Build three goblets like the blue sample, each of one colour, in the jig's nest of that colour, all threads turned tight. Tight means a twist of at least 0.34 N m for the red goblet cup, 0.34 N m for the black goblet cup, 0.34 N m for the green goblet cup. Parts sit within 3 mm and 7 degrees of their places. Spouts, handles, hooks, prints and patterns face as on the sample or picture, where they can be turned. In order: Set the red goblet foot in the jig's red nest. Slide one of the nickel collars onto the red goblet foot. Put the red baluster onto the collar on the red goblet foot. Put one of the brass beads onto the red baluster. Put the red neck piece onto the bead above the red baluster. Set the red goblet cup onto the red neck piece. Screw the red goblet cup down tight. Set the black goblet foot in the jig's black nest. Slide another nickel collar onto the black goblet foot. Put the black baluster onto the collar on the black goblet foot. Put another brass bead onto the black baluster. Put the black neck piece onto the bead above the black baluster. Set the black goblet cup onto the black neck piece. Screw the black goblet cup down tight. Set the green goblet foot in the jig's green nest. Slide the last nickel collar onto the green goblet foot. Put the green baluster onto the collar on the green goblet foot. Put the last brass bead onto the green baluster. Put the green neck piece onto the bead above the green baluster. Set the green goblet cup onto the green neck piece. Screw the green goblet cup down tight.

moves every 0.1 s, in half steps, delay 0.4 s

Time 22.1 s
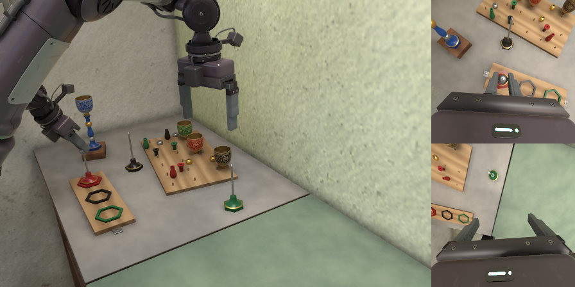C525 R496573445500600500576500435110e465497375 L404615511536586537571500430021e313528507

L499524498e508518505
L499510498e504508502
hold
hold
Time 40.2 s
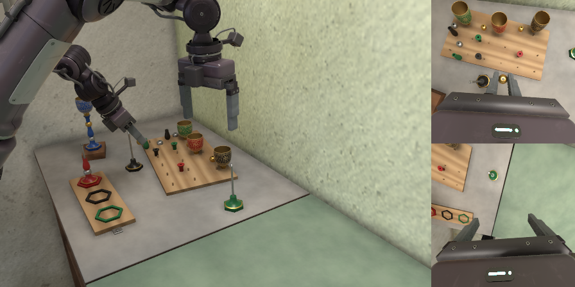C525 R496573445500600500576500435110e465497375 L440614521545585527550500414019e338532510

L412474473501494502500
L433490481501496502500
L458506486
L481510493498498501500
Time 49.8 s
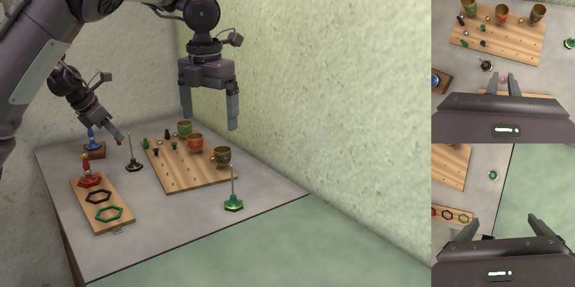C525 R496573445500600500576500435110e465497375 L426607514545585526551500414020e324529509

L479508497
hold
L498500497
L498498497
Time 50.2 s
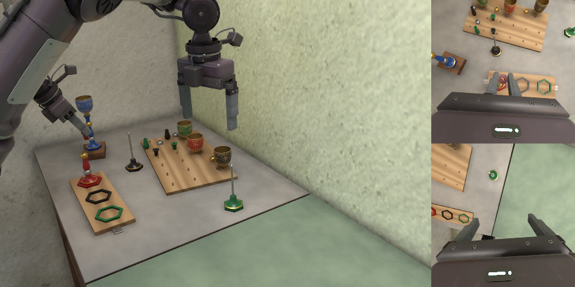C525 R496573445500600500576500435110e465497375 L407601510545586526551500414020e304531505

hold
hold
hold
L501498497
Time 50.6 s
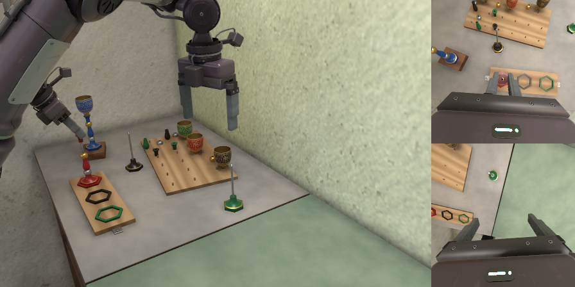C525 R496573445500600500576500435110e465497375 L404602510544586526551500414020e301532505

L501498497
hold
hold
L499502498
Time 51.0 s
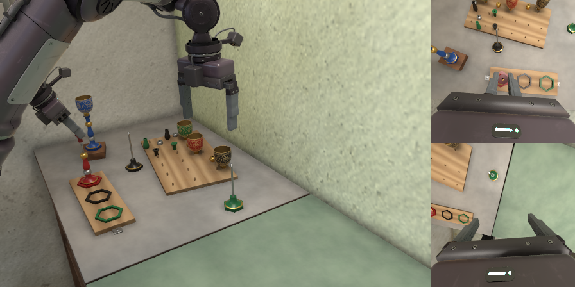C525 R496573445500600500576500435110e465497375 L404602510544586526551500414020e301532505

L499504498
L499506498
L501510497
L501514497
L499518498
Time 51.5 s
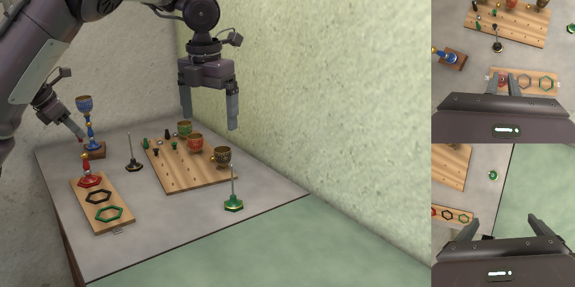C525 R496573445500600500576500435110e465497375 L404603510544586526551500414020e301532505

L499522498
L499522498
L499520498
L499516498
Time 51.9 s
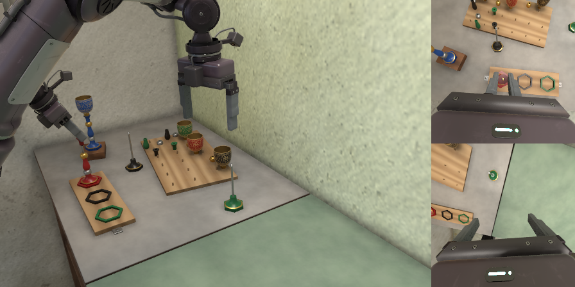C525 R496573445500600500576500435110e465497375 L404605510544586526551500414020e302533505

hold
hold
hold
L499500498500500500512
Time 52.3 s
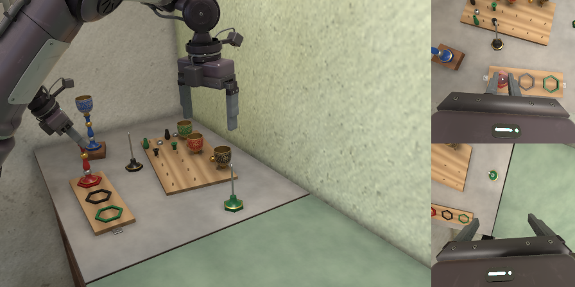C525 R496573445500600500576500435110e465497375 L404610510544586526551500414020e302535506

hold
hold
hold
hold
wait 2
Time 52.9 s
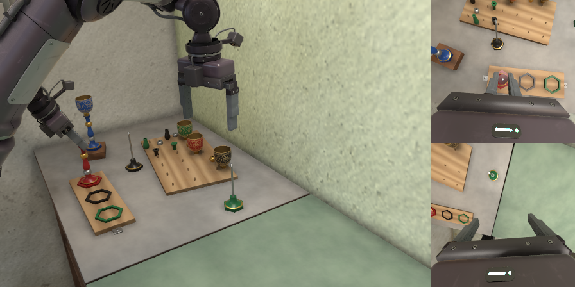C525 R496573445500600500576500435110e465497375 L404611510544586526551500414020e302536506

hold
L499474498500500500540
L507452503
L541462519502498496500e538476507
L576486537504498495500e572474516
L594504547504498495500e587484518
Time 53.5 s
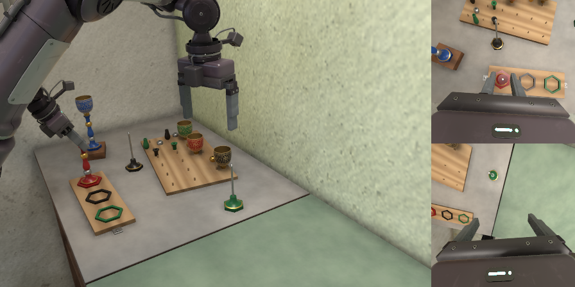C525 R496573445500600500576500435110e465497375 L404611510544586526551500414032e302536506

L599510551503496493500e591498516
L596512551503496493500e590502512
L595510549505496492500e591504506
L595508549505496492500
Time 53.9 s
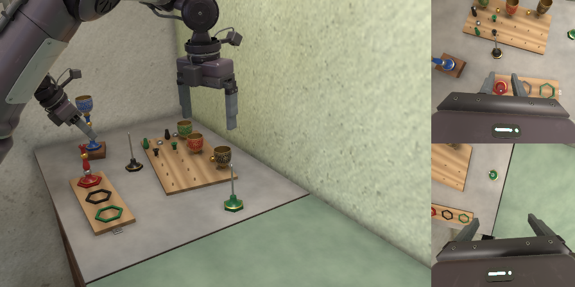C525 R495573445500600500576500435110e465497375 L410604514546585527552500414036e310531507

L596510551506496494500
L596512551506496494500
L596512551505496492500
L596510551505496492500
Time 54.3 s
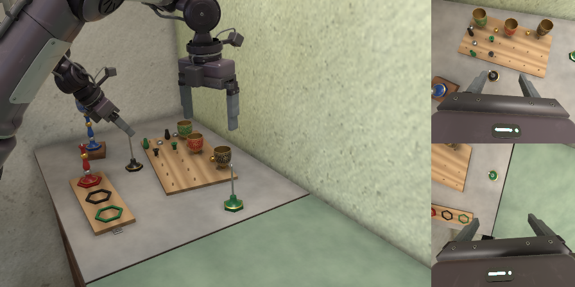C525 R496573445500600500576500435110e465496375 L432607525548582530554500416072e329531510

L594510552506496494500
L590512549506496494500
L584516546505496492500e603542447
L561524533e583540448
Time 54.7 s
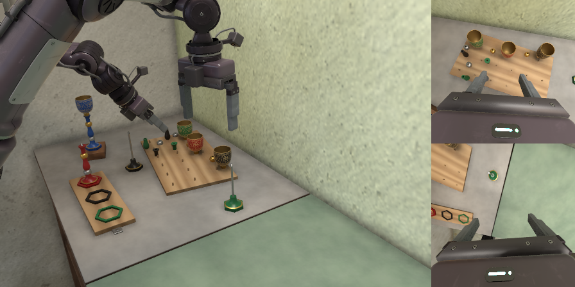C525 R496573445500600500576500435110e465497375 L457610538551579535557500418072e349535508

L533528519505498497500
L510522508503498498500
hold
hold
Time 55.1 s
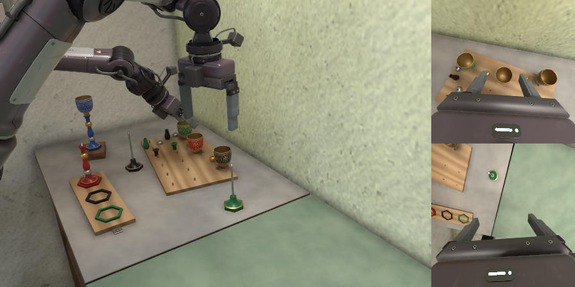C525 R496573445500600500576500435110e465497374 L475613548552576538559500419072e371542499

hold
hold
L497500499
L497510499
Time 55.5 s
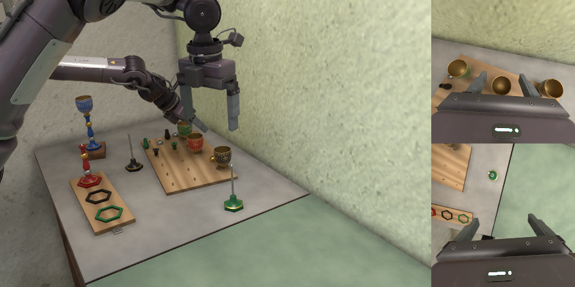C525 R496573445500600500576500435110e465496374 L483618552553574540560500420072e377547495

L494528499
L494542499
L496548498
L496546498
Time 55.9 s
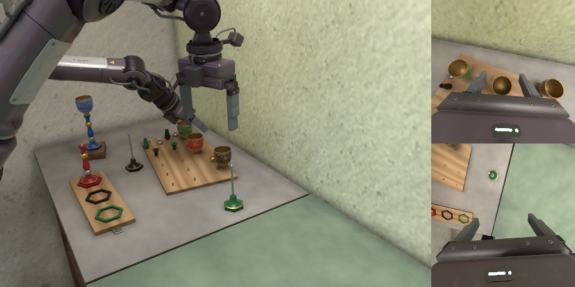C525 R496573445500600500576500435110e465497374 L483618552553574540560500420072e378547495

L496534498
L494520499
hold
hold
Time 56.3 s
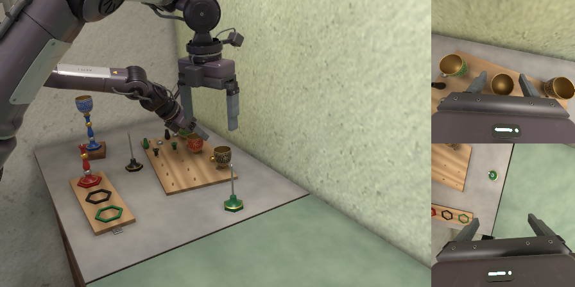C525 R496573445500600500576500435110e465497374 L483627552553574540560500420072e379553493

hold
hold
hold
hold
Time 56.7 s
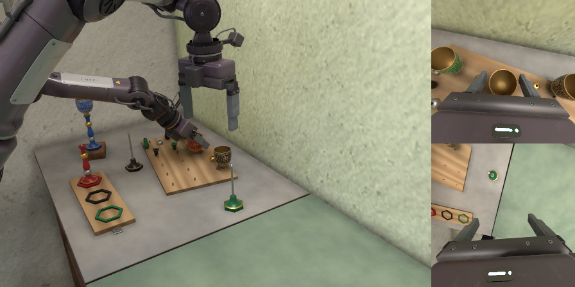C525 R496573445500600500576500435110e465496374 L483632552553574540560500420072e380557492

L492498498
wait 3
L493498497500500500476
hold
hold
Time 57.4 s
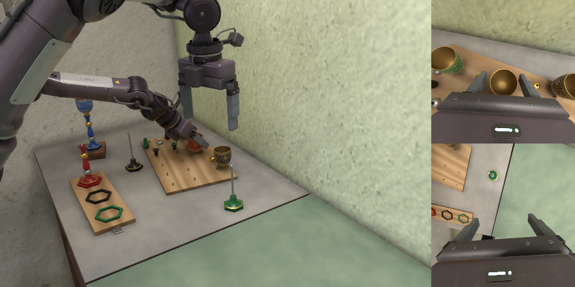C525 R496573445500600500576500435110e465497374 L482632552553574540560500420072e380557492

hold
hold
hold
hold
hold
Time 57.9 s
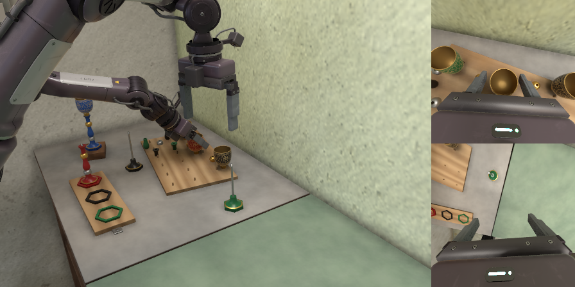C525 R496573445500600500576500435110e465497374 L482632552553574540560500420072e380557493

L496498498500500500495
hold
hold
hold
hold
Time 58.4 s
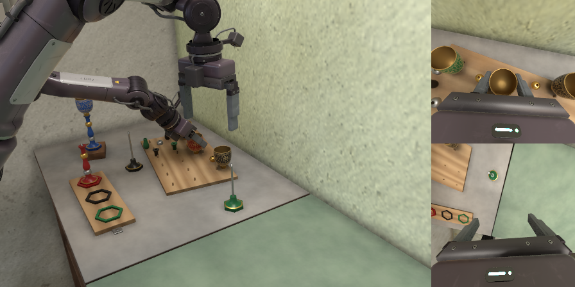C525 R496573445500600500576500435110e465497374 L482632552553574540560500420053e380557493

hold
L493472497
L493446497
L488418496
L478406488499498498500
L454408479500494500500
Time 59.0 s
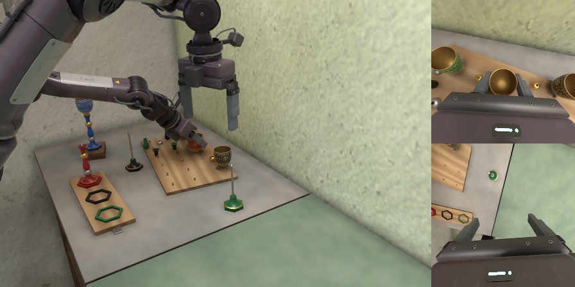C525 R496573445500600500576500435110e465497374 L482632552553574540560500420053e380557492

L434426466500492500500
L417450458500490500500
L405470454498488501500e421462529
L401482451498488501500e424470522
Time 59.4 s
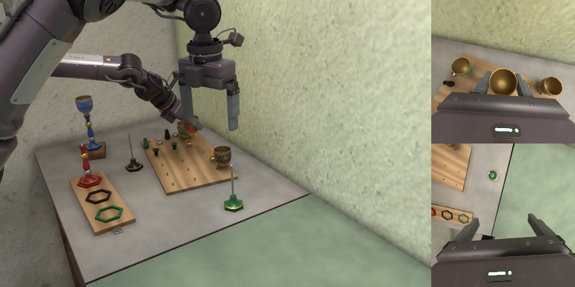C525 R496573445500600500576500435110e465496374 L479614551553574541561500421053e374545497

L402486450498488501500e428478517
L402486450500488500500e432482512
L402486450500486500500
L400488450498486501500
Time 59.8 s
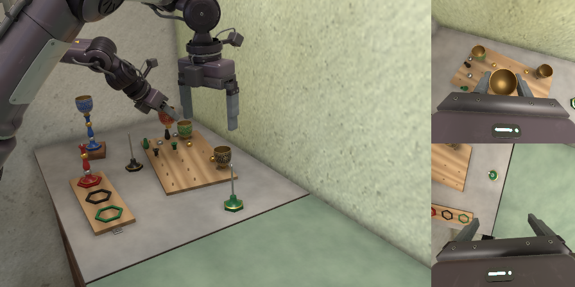C525 R496573445500600500576500435110e465497374 L461604541550574545567500426053e356533505

L401486449498486501500
L402486450499486503500
L402486450501488502500e452486495
L404488452500488500500e452486492
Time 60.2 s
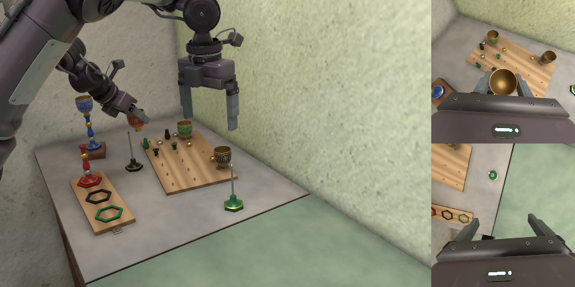C525 R496573445500600500576500435110e465497375 L439601530546574550574500433053e339528508

L409490453498488501500e458480489
L430502464498490501500e475478487
L455514477498492501500e491488494
L479514489
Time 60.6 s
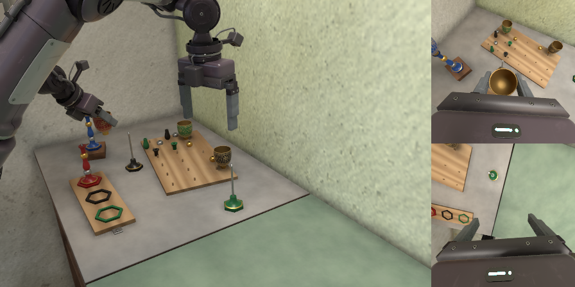C525 R496573445500600500576500435110e465497375 L418598520541574554580500440053e325526508

hold
hold
L498498497
hold
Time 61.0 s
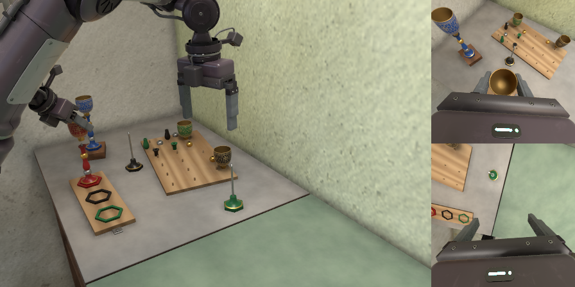C525 R496573445500600500576500435110e465497375 L405598513537574556583500445053e318522506

hold
hold
L502500499
hold
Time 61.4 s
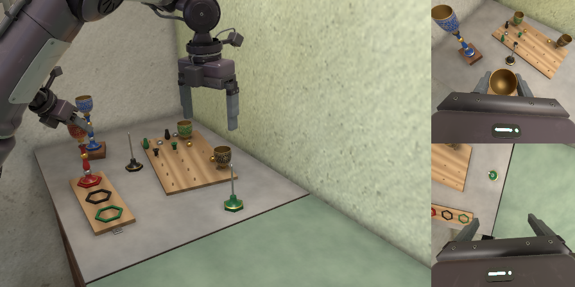C525 R496573445500600500576500435110e465497375 L405599513537574556584500445053e318522506

hold
hold
L498500497
L498504497
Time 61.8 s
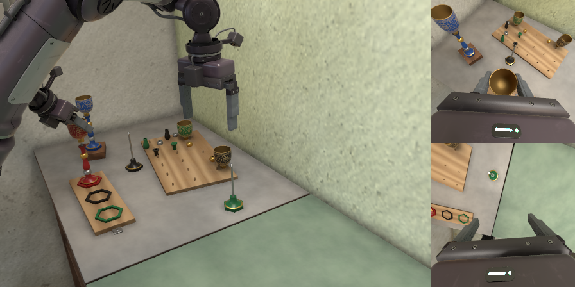C525 R496573445500600500576500435110e465497375 L405599513537574556584500445053e318522506

L498508497
L498510497501502502500
L500508496500514500500
L504504495500528500500
L503500493499540498500
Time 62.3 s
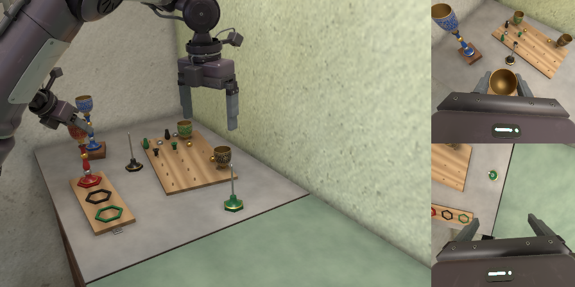C525 R496573445500600500576500435110e465497375 L405600513537574556584500445053e319522506

L503500493499550498500
L504500491499562498500
L504500488499570498500
L505500485500578500500
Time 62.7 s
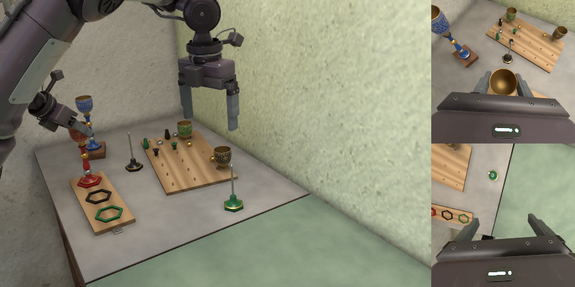C525 R496573445500600500576500435110e465497375 L406601512544575550575501433053e313526507

L505500485500584500500
L502500485500584500500e496504498
L499498487502578499500e517484508
L497498488502568499500
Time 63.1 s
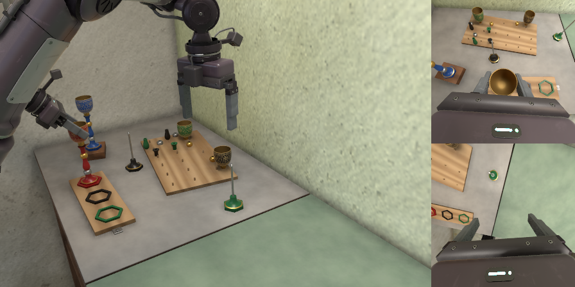C525 R496573445500600500576500435110e465497375 L406601511561574528542500409053e291539501

L497498488502556499500
L498498489502546499500
L497498492502536499500
L498498494500520500500
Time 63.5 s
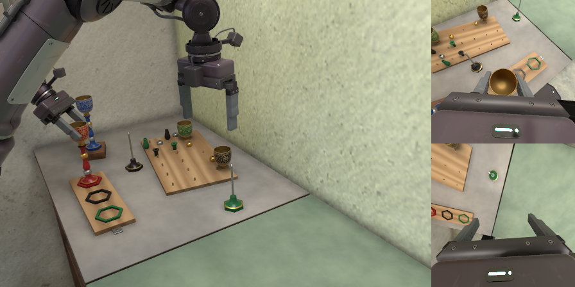C525 R496573445500600500576500435110e465497375 L407602509566574487481499402053e288541500

hold
hold
L498498497502500499500
hold
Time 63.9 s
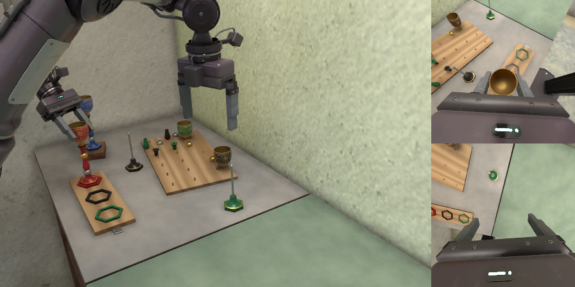C525 R496573445500600500576500435110e465497375 L406601507557574464447500415053e295537503

hold
L501498497501500502519
hold
hold
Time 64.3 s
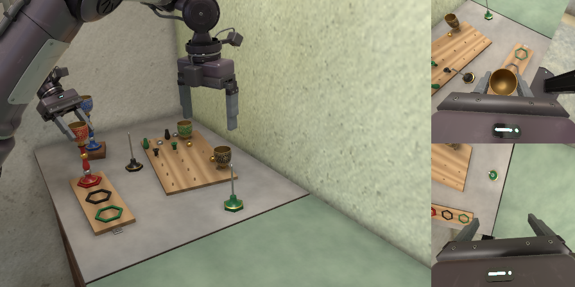C525 R496573445500600500576500435110e465497375 L406601507556574463445500416053e296537503

L499498498
hold
hold
hold
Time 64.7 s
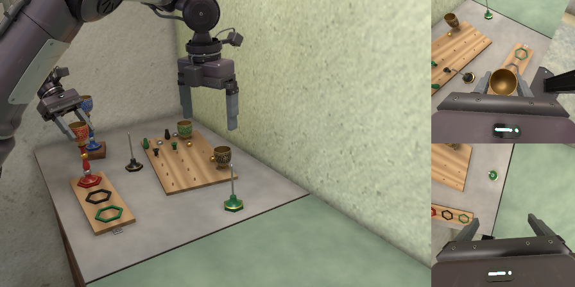C525 R496573445500600500576500435110e465497375 L406601507556574463445500416053e296537503

hold
L501500502502470503500
L503502508504436510500
L499500510506416520500
L495500510503406531500
L492502510497404540500
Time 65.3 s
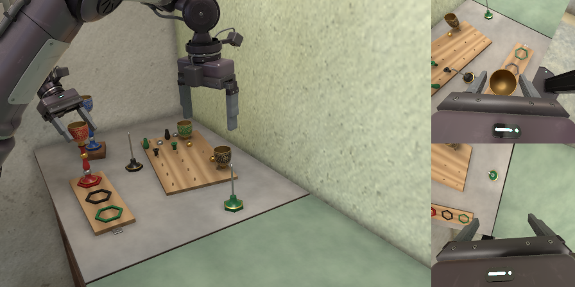C525 R496573445500600500576500435110e465497375 L406601507556574463445500416072e296537503

L490504506490406544500e616424526
L489502502481404545500e634424517
L488500496473400543500e633428501
L487498491469398534500e608440488
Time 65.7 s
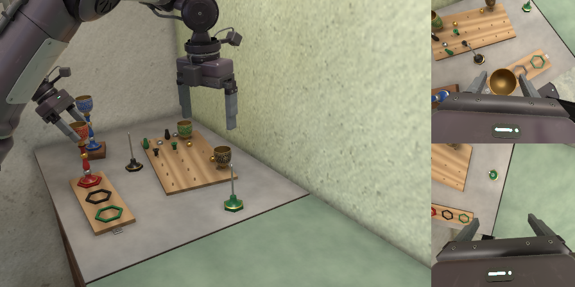C525 R495573445500600500576500435110e465497375 L406602509555584500501499400072e294537502

L489496490469398522500e576458485
L493498493476398510500e546478490
L495498496486398504500e523490495
L496498498494398502500
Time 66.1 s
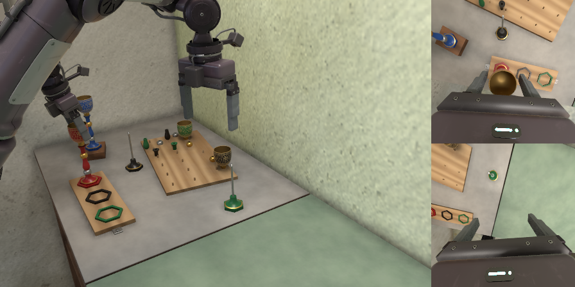C525 R496573445500600500576500435110e465497375 L404603510516598514569499428072e320521506

L499498498497398499500e506504501
L499500498500398500500e505496497
L499500498502398499500
L499500498500398500500e504504502
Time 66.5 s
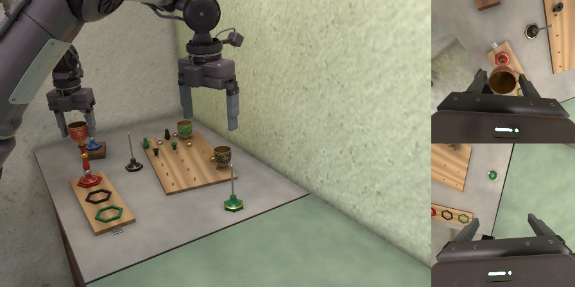C525 R496573445500600500576500435110e465497375 L403603509500600501600500498072e330515503

L497500499500398500500e508494497
L499498498500398500500
L499498498500398500500e506504501
L497500499500398500500e507494496
